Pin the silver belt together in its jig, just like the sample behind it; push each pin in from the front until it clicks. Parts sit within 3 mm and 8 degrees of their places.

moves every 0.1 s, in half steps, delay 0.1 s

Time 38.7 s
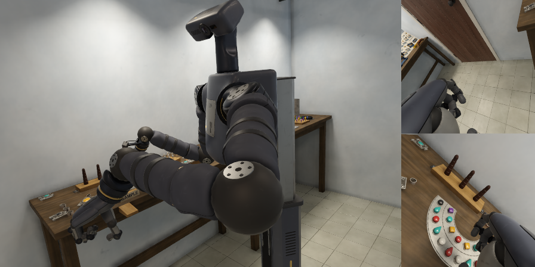C513 R402610550500600501424500564031t516516607i516578608m506543574r490540566l479539559e494597554 L430593388500600500600500500029t516483607i517423608m506456574r490460566l478461559e512541330

R418500425500496500500
R418500425
R418500425500496502500
R420500425498496502500
R421500427498496500500
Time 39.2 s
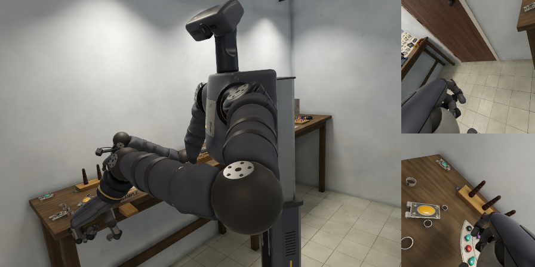C513 R383610532500600501422500562031t516516607i516578608m506543574r490540566l479539559e471595541 L430593388500600500600500500029t516483607i517423608m506456574r490460566l478461559e512541330

R419500427500496500500
R419500427500496502500
R420500425e435464447
R420498425498496502500e430452458
R421500427e429442462
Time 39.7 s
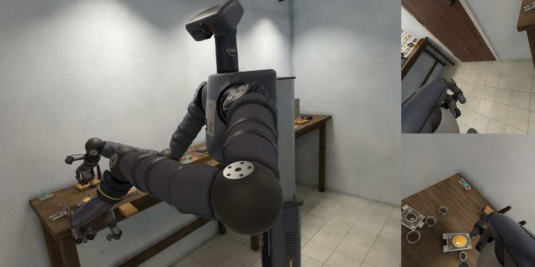C513 R358610510500600500419500559031t516516607i516578608m506543574r490540566l479539559e452586526 L430593388500600500600500500029t516483607i517423608m506456574r490460566l478461559e512541330

R419502429500496500500e429432462
R425518432e440434451
R435540441
R455560457498498502500
R477564479
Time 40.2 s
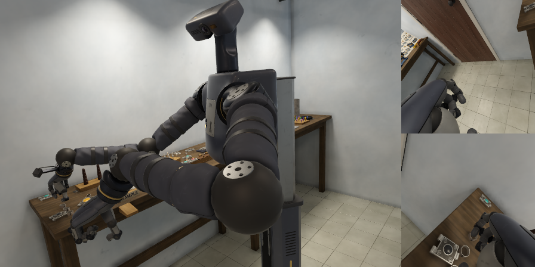C513 R342617496501600501418500558031t516516607i516578608m506543574r490540566l479539559e438569512 L430593388500600500600500500029t516483607i517423608m506456574r490460566l478461559e512541330

R495552495
hold
hold
R500500502
hold
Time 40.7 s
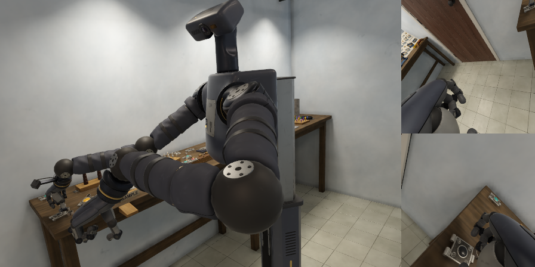C513 R341624495500600500418500557031t516516607i516578608m506543574r490540566l479539559e437569510 L430593388500600500600500500029t516483607i517423608m506456574r490460566l478461559e512541330

R498510502
R497526504
R496534502
R500532502
R502524500
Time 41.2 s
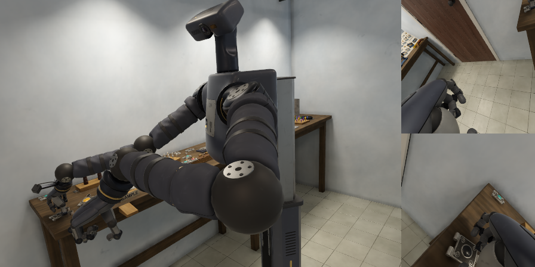C513 R341630496500600500418500558031t516516607i516578608m506543574r490540566l479539559e437567508 L430593388500600500600500500029t516483607i517423608m506456574r490460566l478461559e512541330

R500516500
R500508500t500505500i500495500
hold
R502504504500502498500i501495500
R500504504t501504500i501495500
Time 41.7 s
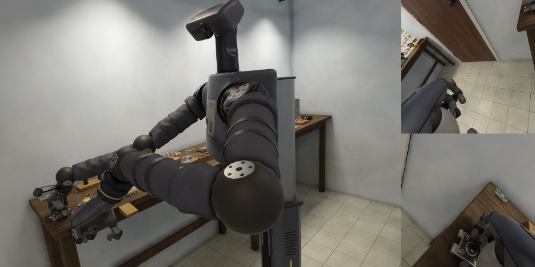C513 R341632496500600500418500558024t516520607i517574608m506543574r490540566l479539559e436566507 L430593388500600500600500500029t516483607i517423608m506456574r490460566l478461559e512541330

Rt500500499i500499499
Rt500502499i500497499m500500499r500500498l500501499
Rt500505498i501495498m500500497r500500497l501500497
Rr500500497l501501497
Rt500506499i501494499m500500497r500500497
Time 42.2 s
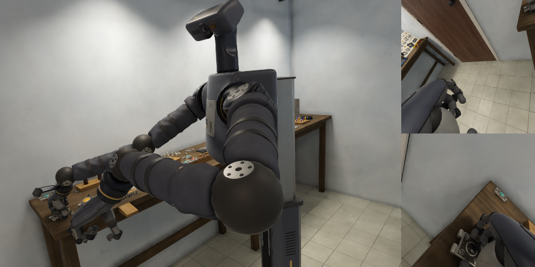C513 R341632496500600500419500558023t517520606i517573606m506544571r490540563l479540556e436566507 L430593388500600500600500500029t516483607i517423608m506456574r490460566l478461559e512541330

Rm500500497r500500497l501500498
Rt500506499m500500497r500500497l500500498
R502486500m500500497r500500497l500500498
R502456500
R505426507m500500497r500501497l500501498
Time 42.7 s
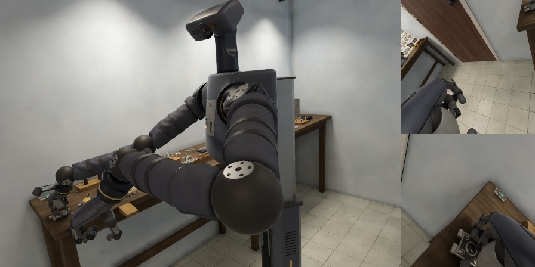C513 R341626496500600500419500558023t516521606i517573607m507544567r490540559l479540554e437568509 L430593388500600500600500500029t516483607i517423608m506456574r490460566l478461559e512541330

R518408518
R539414536
R561440555500502500500m500501498r500501499l500501499
R575468570e550556581
R582488577500504498500e556550584
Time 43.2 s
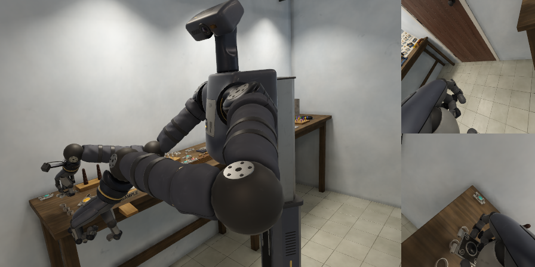C513 R355610509500600500419499559023t516521606i517573607m507545563r490542557l478542551e446580525 L430593388500600500600500500029t516483607i517423608m506456574r490460566l478461559e512541330

R584498577r500501499
R584502577500504498500
R584500577
R584500577500502500500
R584500579500504500500
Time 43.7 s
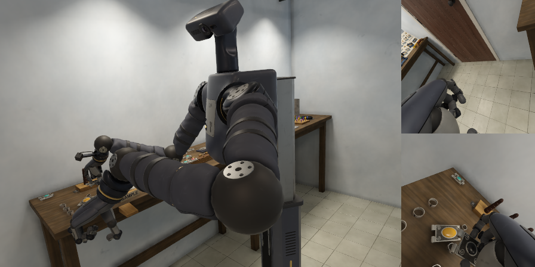C513 R378610529500600500421500561023t516521606i517573607m507545563r490543556l478542551e464590545 L430593388500600500600500500029t516483607i517423608m506456574r490460566l478461559e512541330

R584502579
R584500577500504498500
R584500577e583498567
R582500575500504498500e586492564
R582500575
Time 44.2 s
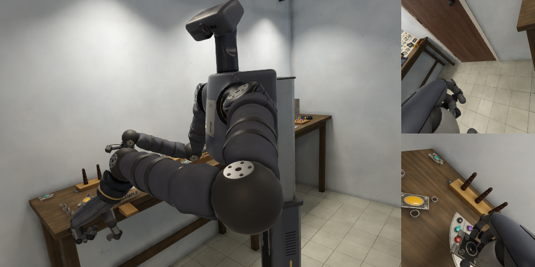C513 R398610548500600500423500564023t516521606i517573607m507545563r490543556l478542551e487591562 L430593388500600500600500500029t516483607i517423608m506456574r490460566l478461559e512541330

R584500577500504500500
R584500577
R584500575502504500500
R584500575
R584500575500504498500
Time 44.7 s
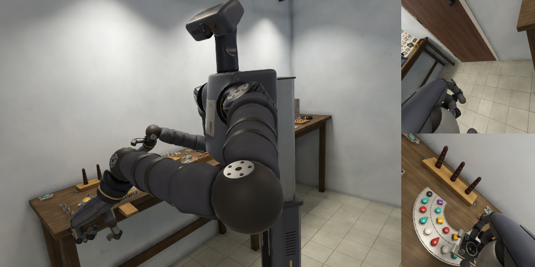C513 R423610570500600500425500566023t516521606i517573607m507545563r490543556l478542551e514586572 L430593388500600500600500500029t516483607i517423608m506456574r490460566l478461559e512541330

R584500575
R582500575500504500500
R584500577e594468491
R584500577502504500500e589464487
R584500575
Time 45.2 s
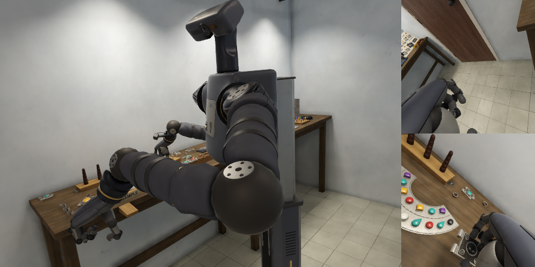C513 R443610589500600500427500568023t516521606i517573607m507545563r490543556l478542551e541579570 L430593388500600500600500500029t516483607i517423608m506456574r490460566l478461559e512541330

R584500575500504500500
R584500577e560482465
R582498575502504500500e545498456
R582500575e531510454
R584500575500504498500e524504465
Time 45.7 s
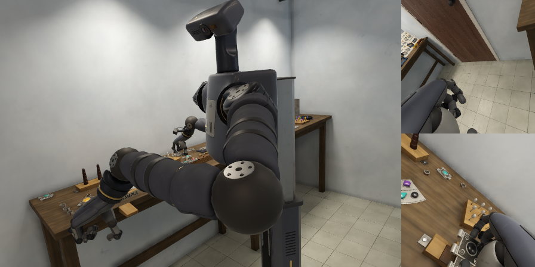C513 R466609609500600500429500570023t516521606i517573607m507545563r490543556l478542551e556575560 L430593388500600500600500500029t516483607i517423608m506456574r490460566l478461559e512541330

R584500575e515506470
R581506573500502500500e513502478
R577520567500504500500
R559534553
R532548530
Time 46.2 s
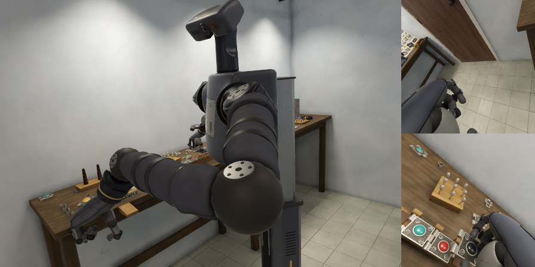C513 R487615628500600499431500572023t516521606i517573607m507545563r490543556l478542551e560575555 L430593388500600500600500500029t516483607i517423608m506456574r490460566l478461559e512541330

R511544511
hold
R500504498
hold
Rt501506499
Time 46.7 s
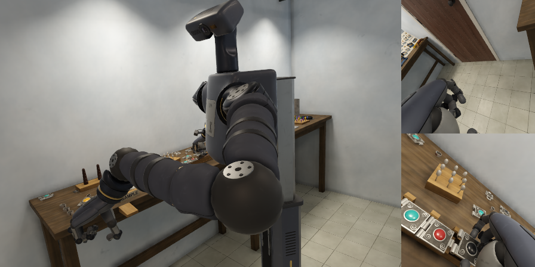C513 R488619629500600500431500572023t516521606i517573607m507545563r490543556l478542551e559576554 L430593388500600500600500500029t516483607i517423608m506456574r490460566l478461559e512541330

R500502500502500500500
R500510498504502500500
R500514496504502500500
R500514496
R500512498
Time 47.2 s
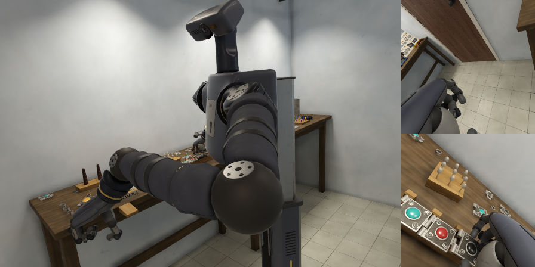C513 R488622628501600502431499573023t517521606i517573607m507545563r490543556l478542551e559577552 L430593388500600500600500500029t516483607i517423608m506456574r490460566l478461559e512541330

R502510502
R502510502
R500508500
hold
R500502500
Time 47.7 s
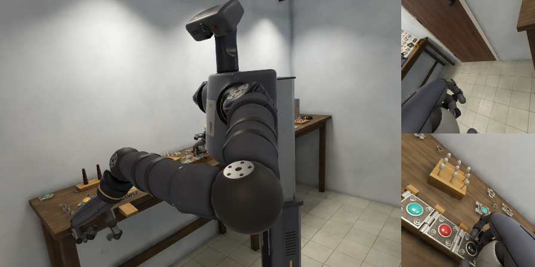C513 R488624628501600502431499573023t517521606i517573607m507545563r490543556l478542551e558578552 L430593388500600500600500500029t516483607i517423608m506456574r490460566l478461559e512541330

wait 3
Rt500503499i500497499
Rt500501500i500499500
Rt500498500i500501500
Rt499497500i500502500
Rt498497500i500503500
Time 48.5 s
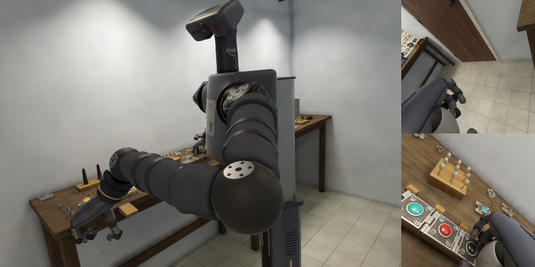C513 R488624628501600502431499573026t516519607i517575607m507545563r490543556l478542551e558578552 L430593388500600500600500500029t516483607i517423608m506456574r490460566l478461559e512541330

Rt500498500i500502500
R500484498m500499504r500498502l500499502
R500454498m500499507r500498506l500499503
R504432485m500499507
R511426460m500500506l501498504
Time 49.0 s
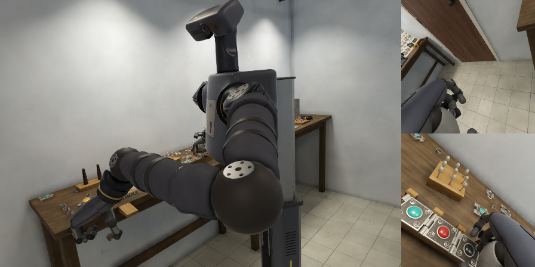C513 R488616627501600502431499573028t516517607i517577607m507543570r490540561l478541554e561575552 L430593388500600500600500500029t516483607i517423608m506456574r490460566l478461559e512541330

R517440444m500500504r500500502
R519468437r500500502l501499503
R514490452r500500502
R505498477m500500501r500500502l500500502
Rr500500502
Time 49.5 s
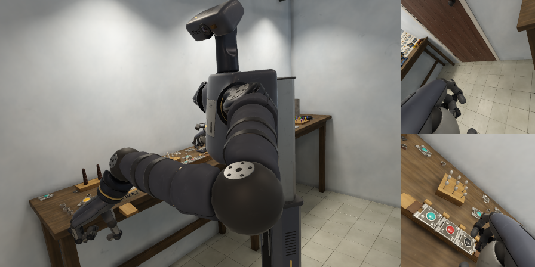C513 R492607614501600502431499573028t516517607i517577607m507543574r490540564l479539558e567573544 L430593388500600500600500500029t516483607i517423608m506456574r490460566l478461559e512541330

hold
Rl500500501
hold
B500500499
B500500490
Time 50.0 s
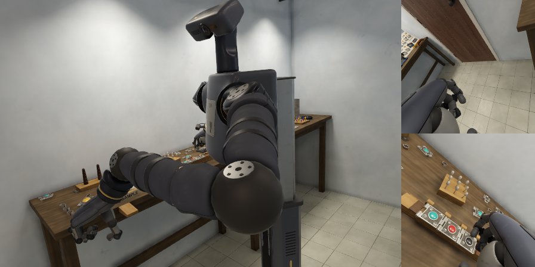C513 R492608615501600502431499573028t516517607i517577607m507543574r490540566l479539560e567573544 L430593388500600500600500500029t516483607i517423608m506456574r490460566l478461559e512541330

B500500477
R502502502 L498500502 B500500470
B500500478
R500500500 L500500500 B503500492
L502500498 B511500500
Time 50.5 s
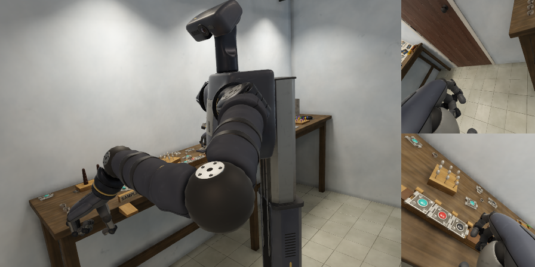C513 R502608618501600502437499577028t516517607i517577607m507543574r490540566l479539560e572573542 L424593396500600500600500493029t516483607i517423608m506456574r490460566l478461559e501541332

B523500501
B535500501
B545500501
B554500500
B560500499
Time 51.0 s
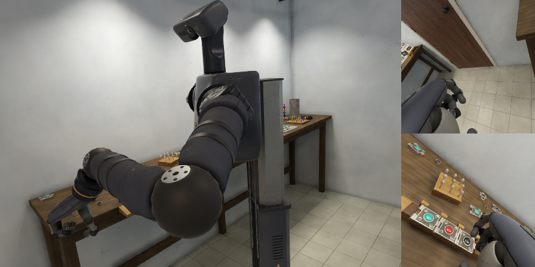C513 R482608615501600502436499577028t516517607i517577607m507543574r490540566l479539560e552573539 L405593393500600500600500493029t516483607i517423608m506456574r490460566l478461559e482541329

B564500499
B565500499
R498500500 B564500499
B561500499
B555500500
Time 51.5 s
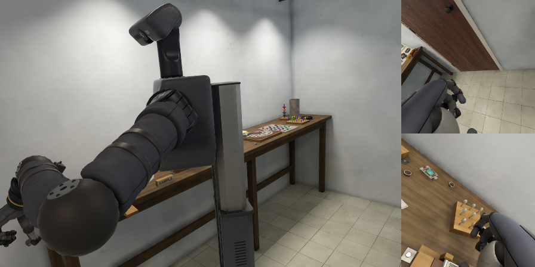C513 R448608610501600502437499577028t516517607i517577607m507543574r490540566l479539560e518573535 L370593389500600500600500493029t516483607i517423608m506456574r490460566l478461559e448541325

B547500500
B537500500
B526500499
B514500500
B504500497
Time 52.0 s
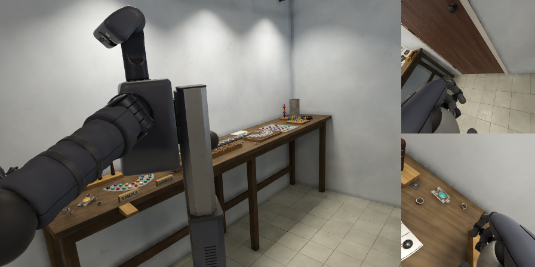C513 R430608608501600502437499578028t516517607i517577607m507543574r490540566l479539560e501573532 L352593386501600500600499493029t516483607i517423608m506456574r490460566l478461559e430541323

B499500489
B499500477
B500500465
R498502500 L494502503 B500500454
B500500444
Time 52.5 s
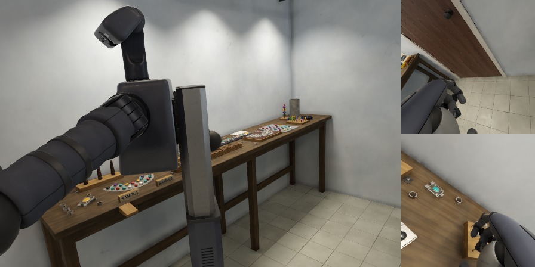C513 R445608610501600502445499583028t516517607i517577607m507543574r490540566l479539560e508573528 L346593397500600500599500483029t516483607i517423608m506456574r490460566l478461559e417541327

R504500502 B500500436
B500500430
L500498502500502500500 B500500425
B500500422
B500500422
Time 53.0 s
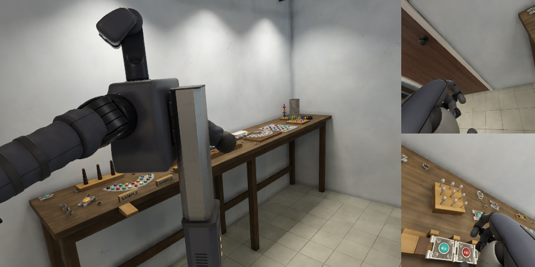C513 R487608610501600502469499595028t516517607i517577607m507543574r490540566l479539560e525573514 L334593431500600500590500457029t516483607i517423608m506456574r490460566l478461559e384541343

B500500423
L502500500 B500500426
B500500431
B500500438
L500500498 B500500447
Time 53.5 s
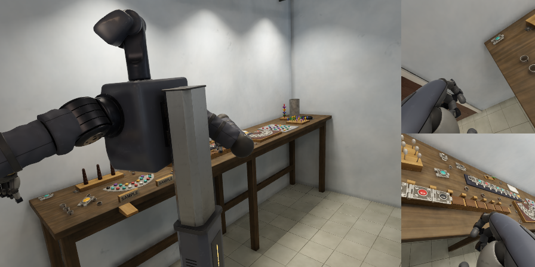C513 R526608598502600501495499600028t516517607i517577607m507543574r490540566l479539560e537573495 L332593466500600500576500434029t516483607i517423608m506456574r490460566l478461559e356542368

B500500457
B500500468
R498500500 L500500498 B500500479
B500500490
R496500500 L500500496502498500500
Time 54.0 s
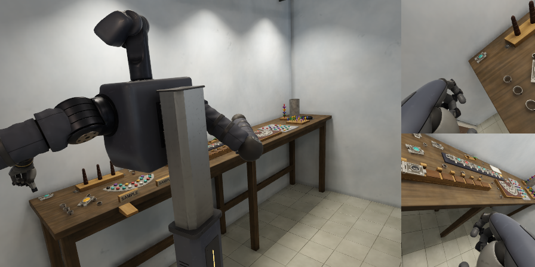C513 R541608590502600501506499600028t516517607i517577607m507543574r490540566l479539560e541573487 L333593480500600500568500427029t516483607i517423608m506456574r490460566l478461559e347541380

hold
L500500500500500500500
hold
hold
hold
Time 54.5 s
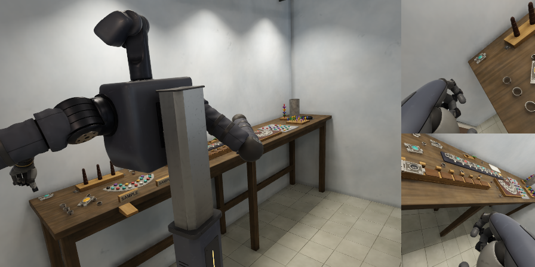C513 R540608590502600501506499600028t516517607i517577607m507543574r490540566l479539560e541573487 L333593479500600500568500427029t516483607i517423608m506456574r490460566l478461559e347541380

hold
R472500505500496500500t499499500i499502500
R441500511500492500500
R416500518500490500500
R402502522500490500500t500499500
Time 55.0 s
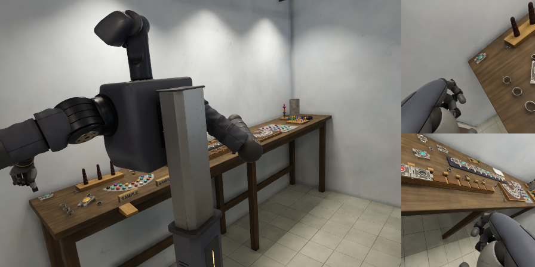C513 R527608593502600501500499600030t515516607i516578607m507543574r490540566l479539560e540576490 L333593479500600500568500427029t516483607i517423608m506456574r490460566l478461559e347541380

R396502523500488500500
R394500521498488500500
R394500521498488502500
R396502523500486502500
R396502523500486500500
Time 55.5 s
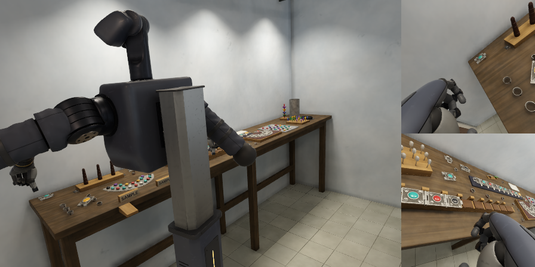C513 R501608598501600501490499599030t516516607i516578607m507543574r490540566l479539560e536584504 L333593479500600500568500427029t516483607i517423608m506456574r490460566l478461559e347541380

R394500521500488500500
R394500521500488500500
R396500521500488502500
R396502521500488502500
R394502521500486500500
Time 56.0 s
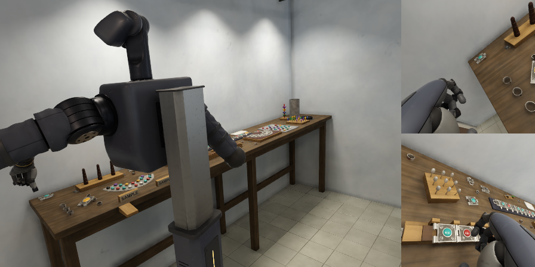C513 R469609604501600501477499597031t516516607i516578607m507543574r490540566l479539560e527591524 L333593479500600500568500427029t516483607i517423608m506456574r490460566l478461559e347541380

R394500523500486500500
R396500523498488502500
R396502521498488502500
R394500521500488502500
R394500521500488500500
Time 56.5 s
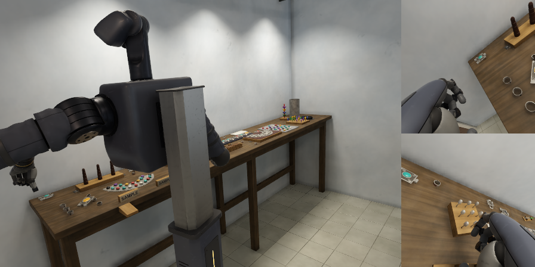C513 R441609610501600500466500594031t516516607i516578607m507543574r490540566l479539560e510595543 L333593479500600500568500427029t516483607i517423608m506456574r490460566l478461559e347541380

R396500521500486500500
R396502521500486502500
R396502521500488502500
R394500521500488502500
R394500521500488502500
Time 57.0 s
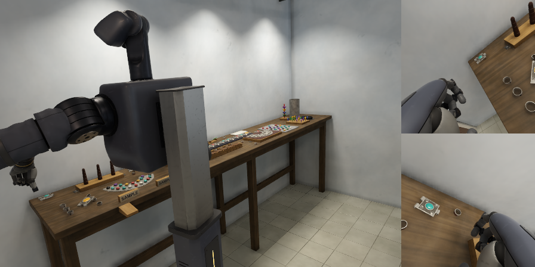C513 R415609616501600500456500590031t516516607i516578607m507543574r490540566l479539560e488594556 L333593479500600500568500427029t516483607i517423608m506456574r490460566l478461559e347541380

R396502521500488502500
R398508520500488502500
R411530517500488502500
R429554513500490502500
R459564509
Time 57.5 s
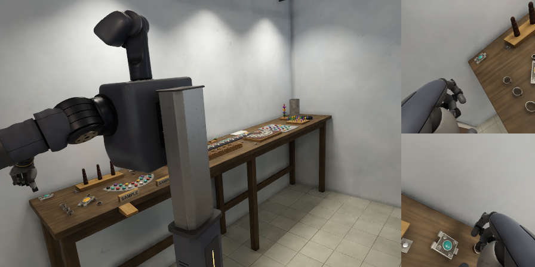C513 R389617621501600500446501584031t516516607i516578607m507543574r490540566l479539560e469591561 L333593479500600500568500427029t516483607i517423608m506456574r490460566l478461559e347541380

R484560504
R498538500
hold
hold
hold
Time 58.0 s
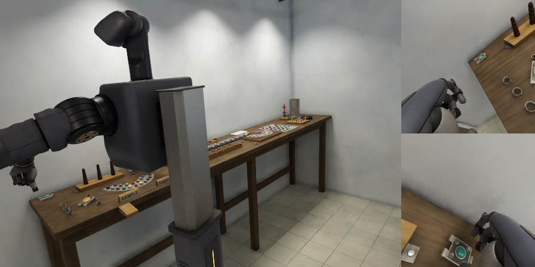C513 R388624621500600500446500584031t516516607i516578607m507543574r490540566l479539560e468592559 L333593479500600500568500427029t516483607i517423608m506456574r490460566l478461559e347541380

R502516500
R502532502
R502536500
R502528500
R502520500
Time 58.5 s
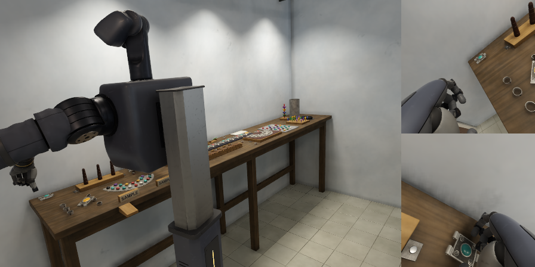C513 R388630621500600500446500584031t516516607i516578607m507543574r490540566l479539560e468593557 L333593479500600500568500427029t516483607i517423608m506456574r490460566l478461559e347541380

R500512500t501503499i501496500
Rt501505499i501495500
R498502498
Rt500504500i500495500
Rt500499500i500499500
